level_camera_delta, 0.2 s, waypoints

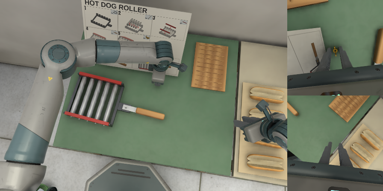R 353 912 181, -13 94 32, 92 0 39, 24. L 59 1045 396, 0 100 0, -17 0 -98, 28. Base. Camera 1911, -1 96 30, 100 1 0

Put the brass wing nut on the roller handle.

R500500500 L500499499500500500479 B499500500
